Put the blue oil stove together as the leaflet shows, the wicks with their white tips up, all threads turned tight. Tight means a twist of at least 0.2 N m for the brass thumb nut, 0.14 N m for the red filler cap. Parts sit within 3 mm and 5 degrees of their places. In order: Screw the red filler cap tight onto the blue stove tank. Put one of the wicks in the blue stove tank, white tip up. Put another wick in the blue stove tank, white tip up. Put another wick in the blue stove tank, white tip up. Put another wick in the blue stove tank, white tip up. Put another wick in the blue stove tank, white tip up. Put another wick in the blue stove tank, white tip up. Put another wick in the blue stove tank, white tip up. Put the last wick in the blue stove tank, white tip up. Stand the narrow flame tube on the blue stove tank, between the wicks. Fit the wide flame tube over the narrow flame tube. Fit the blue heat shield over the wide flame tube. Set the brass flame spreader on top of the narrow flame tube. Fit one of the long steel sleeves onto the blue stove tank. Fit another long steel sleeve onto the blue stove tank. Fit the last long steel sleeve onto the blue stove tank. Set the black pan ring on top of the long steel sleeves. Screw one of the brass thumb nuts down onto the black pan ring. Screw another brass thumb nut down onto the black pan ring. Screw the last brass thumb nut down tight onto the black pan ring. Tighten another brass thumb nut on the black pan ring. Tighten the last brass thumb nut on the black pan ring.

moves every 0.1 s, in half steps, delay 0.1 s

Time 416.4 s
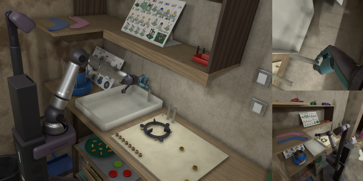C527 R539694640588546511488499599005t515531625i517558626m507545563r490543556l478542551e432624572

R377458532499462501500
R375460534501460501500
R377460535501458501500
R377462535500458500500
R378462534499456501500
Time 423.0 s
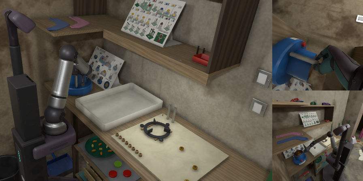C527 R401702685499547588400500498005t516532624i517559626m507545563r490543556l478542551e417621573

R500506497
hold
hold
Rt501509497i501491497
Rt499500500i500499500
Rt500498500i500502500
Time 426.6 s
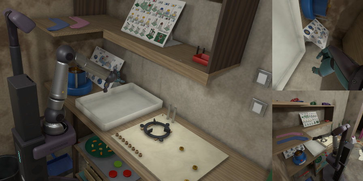C527 R492693651570547553440500580021t515522625i515571626m507543574r490540566l479539560e417616557

R622514455501544499500
R623514456500544500500
R623516456500544500500
R623516456500542500500
R624516455501542499500
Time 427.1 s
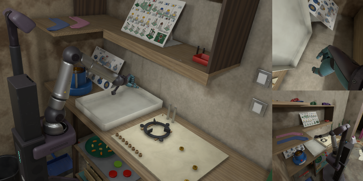C527 R520697641584547527469500595021t515522625i515571626m507543574r490540566l479539560e424619562

R624518455501540499500
R624518455500540497500
R623520456499538499500e551540551
R625522458500536500500e555546552
R625524458500534500500
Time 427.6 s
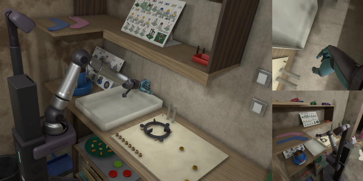C527 R547701631588547502498500600021t515522625i515571626m507543574r490540566l479539560e435625571

R625528458501532499500
R619532458501528499500
R611538461501526499500
R589540466500520497500
R557544480500514497500
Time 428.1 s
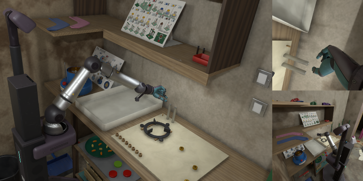C527 R573708622586547482520500598021t515522625i515571626m507543574r490540566l479539560e449637579

R529544489
R511544497
R503534497500502500500
R500522500
hold
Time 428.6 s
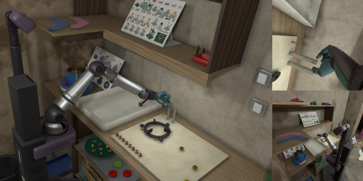C527 R578717620586547478525500597021t515522625i515571626m507543574r490540566l479539560e454646586

hold
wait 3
R497498500
hold
hold
hold
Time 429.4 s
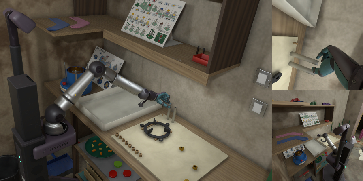C527 R578718620586547478525500597021t515522625i515571626m507543574r490540566l479539560e454647587

R497500500
R497502500
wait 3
Rt500506500i500494500
hold
Rt500505500i500494500
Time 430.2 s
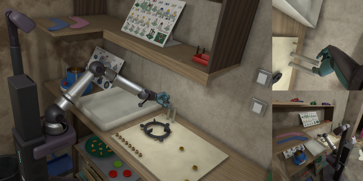C527 R578719620586547478525500597019t515523625i515570626m507543574r490540566l479539560e454647587

Rt500505500i500494500
Rt500505500i500494500
Rt500505500i501493500
Rt500505500
Rt500506498i501493498l500500499
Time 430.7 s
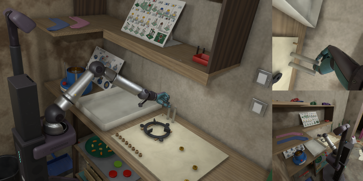C527 R578719620586547478525500597007t515531625i515561626m507544574r490540566l479539560e454647587

Rt501513496i502487495m500500497r500500497l501500498
Rt502518493i503482492l501500497
R499496499m500500497r500500497
R499480499t502519494i503483494m500500497r500500497l501501497
R499462499m500500497r500500497
